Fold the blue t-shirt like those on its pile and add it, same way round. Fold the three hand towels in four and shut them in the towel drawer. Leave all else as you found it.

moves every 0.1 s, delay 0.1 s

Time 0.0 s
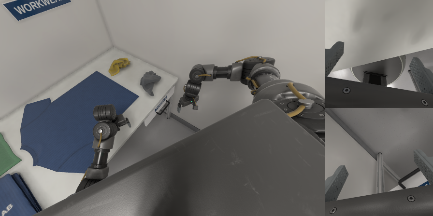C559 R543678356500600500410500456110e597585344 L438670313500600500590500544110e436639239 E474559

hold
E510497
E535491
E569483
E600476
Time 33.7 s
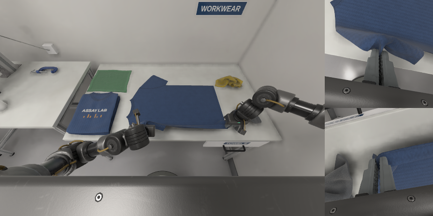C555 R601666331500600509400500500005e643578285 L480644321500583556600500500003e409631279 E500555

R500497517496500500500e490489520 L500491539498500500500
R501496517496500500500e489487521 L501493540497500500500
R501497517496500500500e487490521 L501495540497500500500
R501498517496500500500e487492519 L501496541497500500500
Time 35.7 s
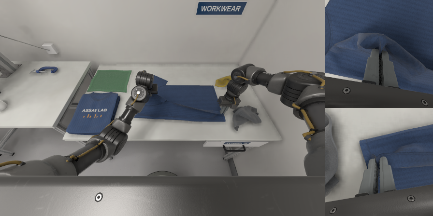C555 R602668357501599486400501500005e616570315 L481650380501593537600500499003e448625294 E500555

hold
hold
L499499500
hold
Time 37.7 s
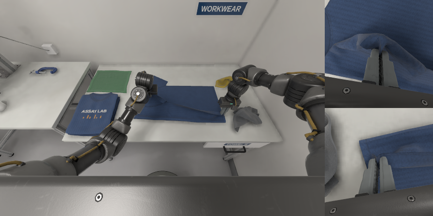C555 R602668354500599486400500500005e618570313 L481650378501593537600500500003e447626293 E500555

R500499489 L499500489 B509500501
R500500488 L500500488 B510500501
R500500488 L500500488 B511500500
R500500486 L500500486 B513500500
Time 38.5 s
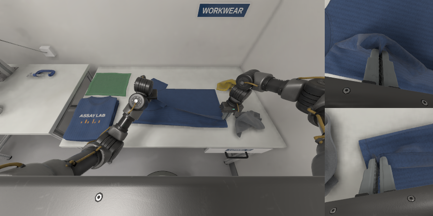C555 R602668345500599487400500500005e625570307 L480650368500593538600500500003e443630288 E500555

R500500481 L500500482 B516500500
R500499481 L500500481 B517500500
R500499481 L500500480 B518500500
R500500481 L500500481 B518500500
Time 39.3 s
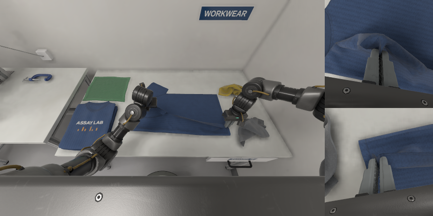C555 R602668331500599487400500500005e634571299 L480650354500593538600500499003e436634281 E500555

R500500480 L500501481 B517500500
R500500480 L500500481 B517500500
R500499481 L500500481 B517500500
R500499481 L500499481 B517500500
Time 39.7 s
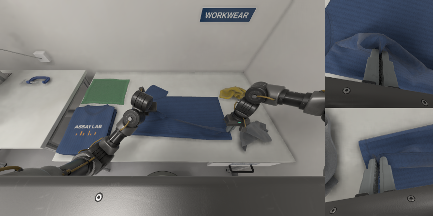C555 R602669323500599487400500500005e638570295 L480650347500593537600500500003e432635278 E500555

R499500483 L499500483 B516500500
R500500483 L499500483 B515500500
R500500483 L500500483 B515500500
R500500484 L500500484 B514500500
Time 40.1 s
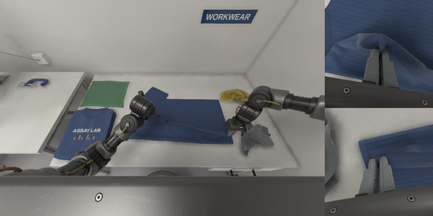C555 R602668316500599487400500500005e642570291 L480650339500593537600500500003e429637275 E500555

R500500485 L500500486 B513500500
R500500487 L500500487 B511500501
R500499488 L500500488 B510500501
R500499489 L500500489 B510500500
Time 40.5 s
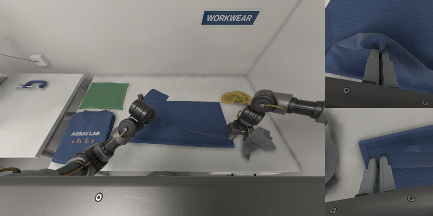C555 R602669311500599487400500500005e643570288 L481650334500593537600500500003e426637274 E500555

R500500490 L500500490 B509500500
R500500492 L500500492 B507500500
R500500493 L499500494 B506500500
R500499494 L499499495 B505500500
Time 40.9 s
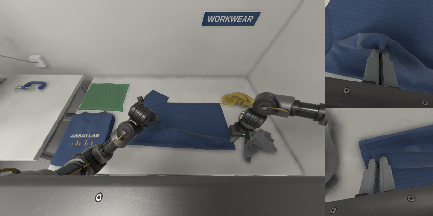C555 R602668308500599486400500500005e645571286 L480650331500593537600500500003e425637273 E500555

R500500496 L500499496
R500500498 L500500497 B502500500
hold
hold
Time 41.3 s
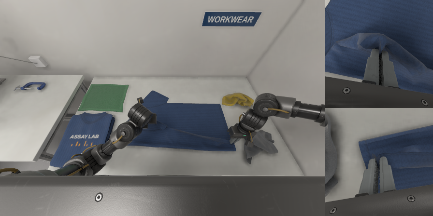C555 R602669307500599486400500500005e645571286 L480650330500593537600500500003e424638273 E500555

hold
hold
hold
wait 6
R500501500e499497501 L500501500e498495496
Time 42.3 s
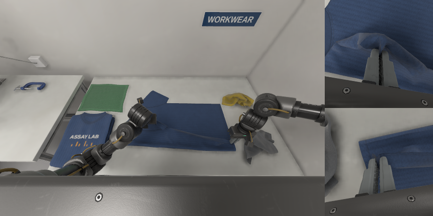C555 R602668307500599486400500500005e645571286 L480650330500593537600500500003e424638272 E500555

Re498495501 Le497491494
Re497493501 Le496486492
Re496493501 Le495485491
Re495491502 Le495483490
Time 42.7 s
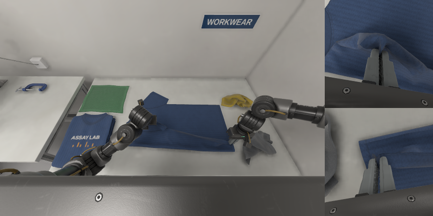C555 R602674307500599486400500500005e644573286 L481655330500593537600500500003e423638270 E500555

Re495490502 Le495481490
Re494489502 Le496480490
Re494489502 Le496479490
Re494489502 Le497479490
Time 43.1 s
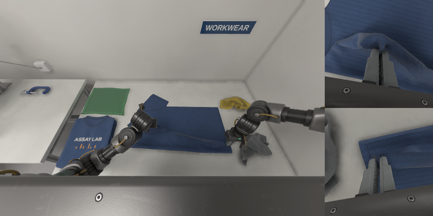C555 R602681307500599486400500500005e642578287 L481663330500593537600500500003e422640267 E500555

Re494490502 Le497479491
Re494490501 Le498481492
Re495492501 Le499484493
R500499500e496493501 L500499500e499486495
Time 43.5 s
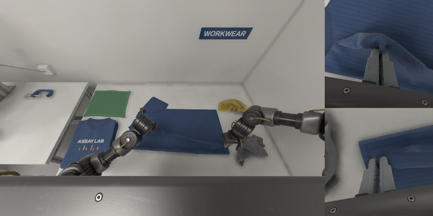C555 R602690307500599486400500500005e640582288 L480671330500593537600500500003e422641264 E500555

Re497494500 Le499489496
L500498500
hold
hold
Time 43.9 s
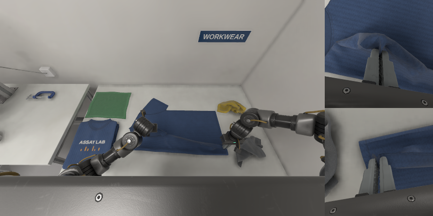C555 R602694307500599486400500500005e639584288 L480675330500593537600500500003e421641262 E500555

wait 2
R500499497 L500498492500501499500
R501499495 L500497485500501497500
R501499493 L500496478500501497500
R501499492 L500495477500501497500
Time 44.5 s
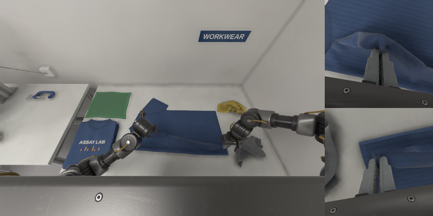C555 R602693306500599486400500500005e639584287 L481674328502593537600498499003e420641260 E500555

R501499490 L500495475500502496500
R501500488 L500495474500502495500
R501500486 L500494471500502495500
R500500484 L500493469500502495500
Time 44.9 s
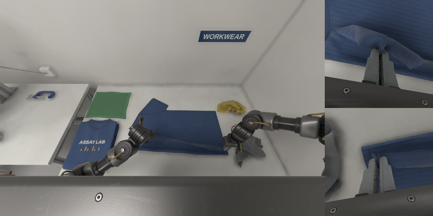C555 R602693302500599486400500500005e641584285 L481672317508592537600492497003e414641253 E500555

R500499483 L500493466499502495500
R500500482 L500493466499502495500
R499500482 L500493465499502495500
R499501482 L500492467499502495500
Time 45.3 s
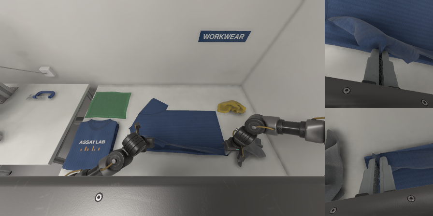C555 R602693296500599487400500500005e643584281 L481669305515592536599486494003e407640247 E500555

R500500483 L500493467499502495500
R500500484 L500493470499502495500
R500500486 L500494473500502495500e481492490
R500500488 L501495476499502495500e484493490
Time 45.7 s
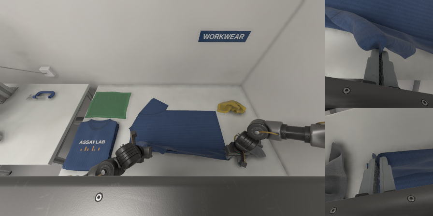C555 R602693290500599487400500500005e644584279 L480667295521591535598481492003e401638244 E500555

R501500491 L500497481
R500500494 L501497484500501498500
R500500496 L500498491
hold
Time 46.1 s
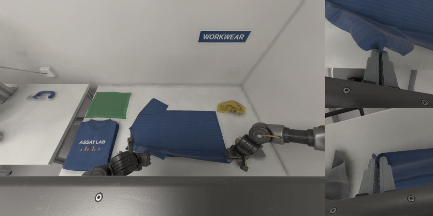C555 R602694287500599487400500500005e645584277 L481666287525590535597476491003e396636242 E500555

hold
hold
hold
hold
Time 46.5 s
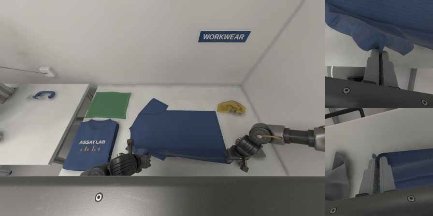C555 R602694286500599486400500500005e646584277 L481666286526590535597476490003e395636243 E500555

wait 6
R500500498 L500500490497500500500
R500500495 L500501480495500500500
R500501493 L500502474494500500500
R500501493 L500502476495500500500
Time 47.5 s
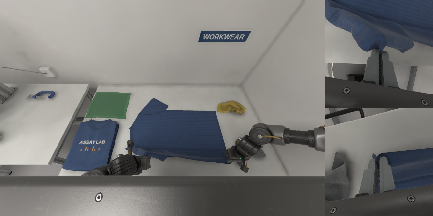C555 R602694285500599486400500500005e646584276 L481666281526591531597476491003e395636239 E500555

R500501495 L500502479494500500500
R500500496 L500501481493500500500
R500500496 L500501484493500500500
R500500495 L500501486494500500500
